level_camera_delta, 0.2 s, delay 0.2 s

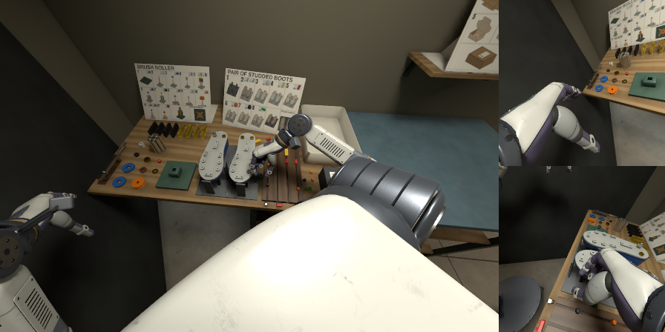R 44 527 345, -7 92 -39, -98 0 17, 15, tips 15 26 125, 15 68 126, 6 44 74, -10 40 66, -22 39 59. L -437 418 146, -4 98 20, 69 18 -70, 96, tips 15 12 123, 21 -106 124, 4 -106 125, -13 -107 122, -28 -104 102. Base. Head -40 54. Camera 671, 0 81 58, 100 0 0

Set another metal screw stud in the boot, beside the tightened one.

R541587457488475500499t499500500i500500500m500500500r500500500l500500500 L500500500500500500500 B500500500
